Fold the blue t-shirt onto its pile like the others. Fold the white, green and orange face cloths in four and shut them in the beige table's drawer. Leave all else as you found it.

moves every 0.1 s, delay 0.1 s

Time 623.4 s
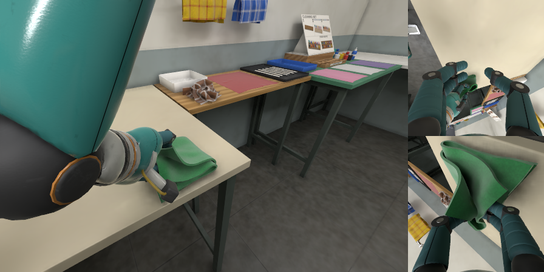C534 R480553316511563577438565456000t500491644i512507644m488508644e505456300 L424532282515586548448465578030t500524646i512477647m488477647e393430204 E467534

hold
hold
R500500500
hold
hold
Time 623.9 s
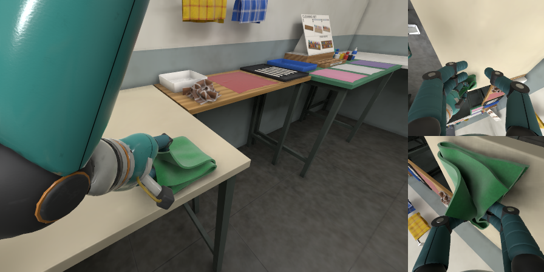C534 R479554315512562578439567456000t500491644i512507644m488508644e504457299 L424532282515586548448465578030t500524646i512477647m488477647e393430204 E467534

R499502499501500499500
R499505498
R499506498501500498500
R498505498
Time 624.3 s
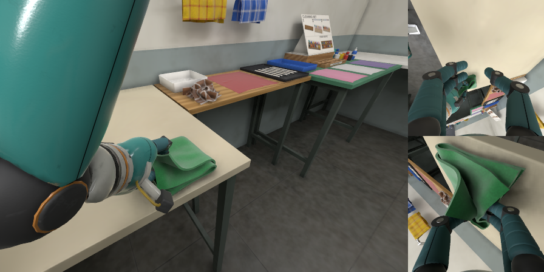C534 R479556314513561578440568457000t500491644i512507644m488508644e503459298 L424532282515586548448465578030t500524646i512477647m488477647e393430204 E467534

R499503498501500499500
hold
hold
hold
R501500501t500520489i500487494m500486494
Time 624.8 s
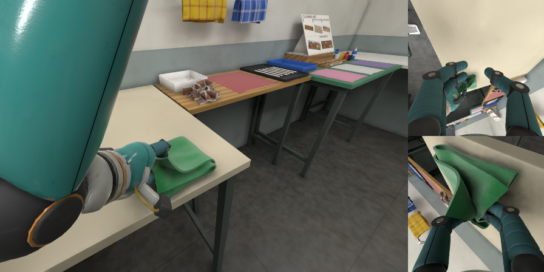C534 R479557314514560579441569458000t500491644i512507644m488508644e502461297 L424532282515586548448465578030t500524646i512477647m488477647e393430204 E467534

R501499501t500517492i500490496m500489496
R501498501t500512494i500494497m500493497
R501498501t500501499i500502501m500501501
R502498501t500492501i500509502m500508502
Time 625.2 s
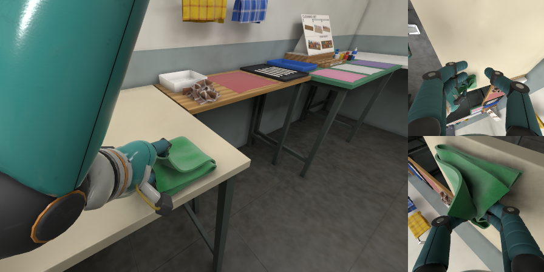C534 R479556314514560579441569458000t500491644i512507645m488509645e502460297 L424532282515586548448465578030t500524646i512477647m488477647e393430204 E467534

R502498501
R501498502t500487501i500513501m500511501
R501498502t500494500i500506500m500505500
R501498501t500493500i500507500m500507500
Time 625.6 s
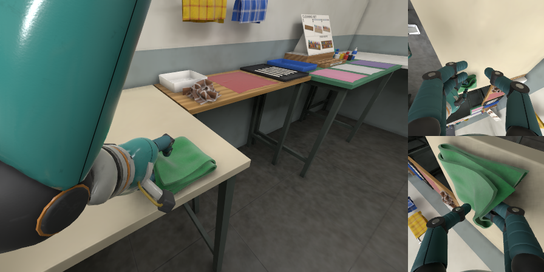C534 R480555315514560579441569458020t500480645i512518646m488518647e503459298 L424532282515586548448465578030t500524646i512477647m488477647e393430204 E467534

R501499501m500504500
Rm500503500
R500500499t500499500
R497499495
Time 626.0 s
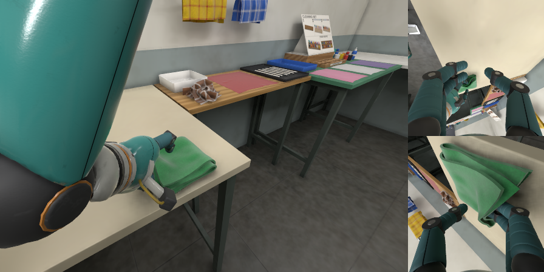C534 R480555315514560579441569458030t500476645i512522646m488523647e503459298 L424532282515586548448465578030t500524646i512477647m488477647e393430204 E467534

R492498491t500499500i500501500m500501500e494498492
R488495487e491497489
R485490485t500498500i500502500m500502500
R486486486t500499500
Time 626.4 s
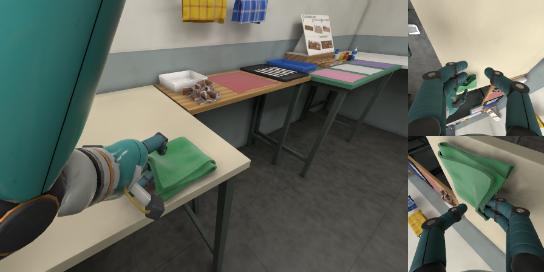C534 R476553311514560579441569458031t500475645i512523647m488524647e501458295 L424532282515586548448465578030t500524646i512477647m488477647e394430203 E467534

R489480490t500499500i500502500m500502500
R492477493t500499500
R494476495t500498500i500502500
R496479497497501502500m500501500
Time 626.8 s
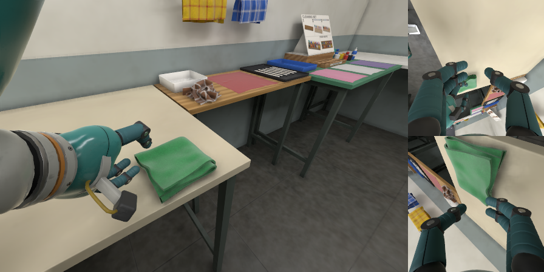C534 R471544307514560579441569458034t500474645i512525647m488526647e499453293 L424532282515586548448465578030t500524646i512477647m488477647e393430204 E467534

R498483500494501504500m500501500
R502488503491502506500i500501500
R504492505489503508500t500499500i500501500m500501500
R506493507488503509500e527484521
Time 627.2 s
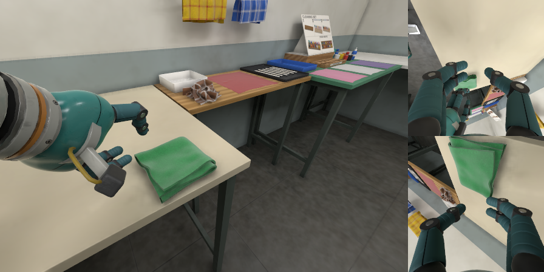C534 R471538307511569572435560453037t500472645i512527647m488526647e504446297 L424532282515586548448465578030t500524646i512477647m488477647e393430204 E467534

R507493508488503509500t500499500i500501500m500502500
R508493509488503508500t500499500
R509494511487503508500t500499500i500501500
R510494512487503508500t500499500i500501500
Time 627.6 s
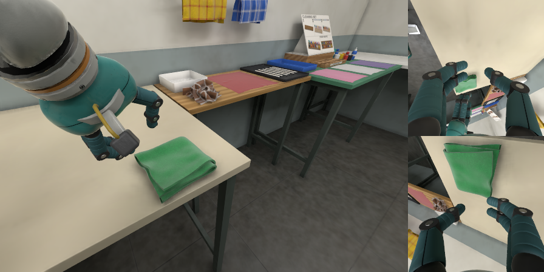C534 R474535310504582558426541446039t500471645i512527647m488528647e518440306 L424532282515586548448465578030t500524646i512477647m488477647e393430204 E467534

R511495512488502509500t500499500i500502500m500501500
R511495512488502509500t500499500
R512496512488503508500t500499500m500501500
R512497511488503508500t500499500
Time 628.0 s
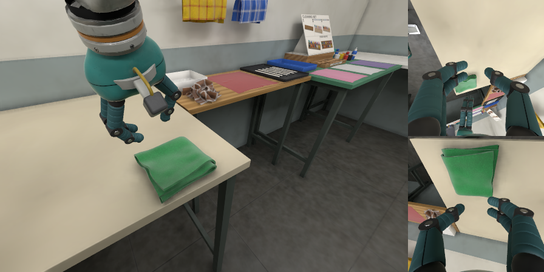C534 R479533315494591541420520444042t500470645i512529647m488529647e536437315 L424532282515586548448465578030t500524646i512477647m488477647e393430204 E467534

R512498511488503508500t500499500i500501500m500501500
R514498513487502507500t500499500
R516500514487501506500t500498500i500501500m500502500e539502504
R517502516487500505500t500499500i500501500e536503503
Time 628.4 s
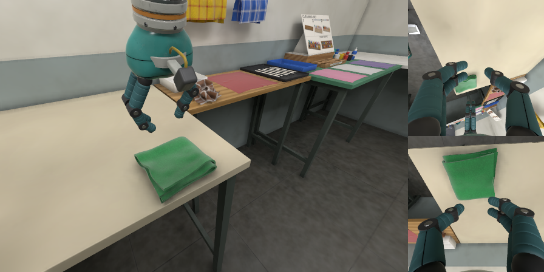C534 R485532319485596523417500445043t500469645i512530647m488530647e554438320 L424532282515586548448465578030t500524646i512477647m488477647e393430204 E467534

R519504517487499503500t500499500i500501500
R521508517487498502500i500501500
R520507517488498503500t500499500i500501500
R520510516488499503500
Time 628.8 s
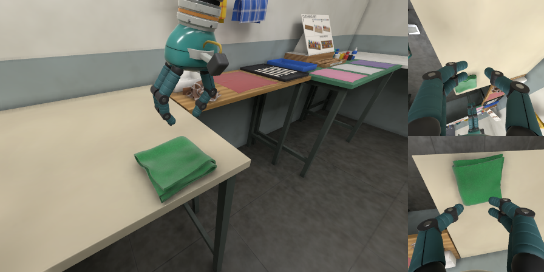C534 R493534326479598504418485445045t500468645i512531647m488531647e569441321 L424532282515586548448465578030t500524646i512477647m488477647e393430203 E467534

R519511515489499502500
R516510513491499502500
R513508510493499502500t500499500i500501500m500501500
R509506507495499501500
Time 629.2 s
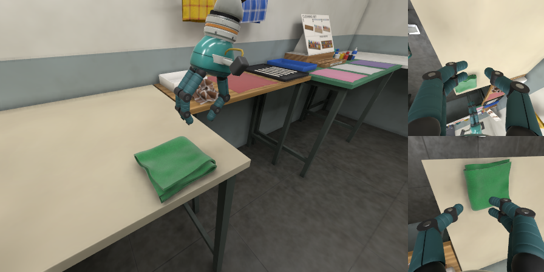C534 R501539332476596488419473447046t500468645i512531647m488531647e578448321 L424532282515586548448465578030t500524646i512477647m488477647e393430203 E467534

R506504504497500500500
R503502502499500500500
hold
hold
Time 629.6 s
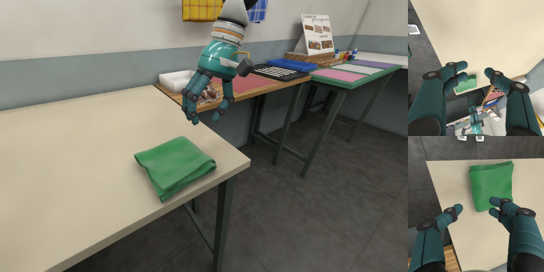C534 R503540333475596484420471448048t500467645i512532647m488532647e580450321 L424532282515586548448465578030t500524646i512477647m488477647e393430203 E467534

hold
R499504499
R497508498500499500500
R495512497e491504502
R494515497500499500500e489505502
R493516497500498500500
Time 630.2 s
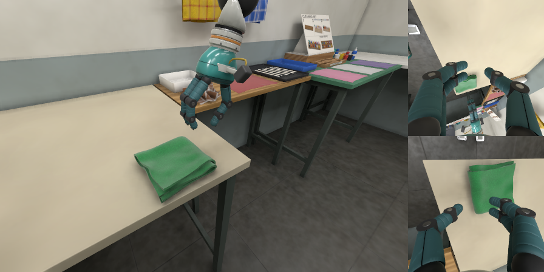C534 R502544332475596484420471447048t500467645i512532647m488532647e578452321 L424532282515586548448465578030t500524646i512477647m488477647e393430204 E467534

R494518497
R494517497500498500500
R495516497500498500500
R496517497500498500500
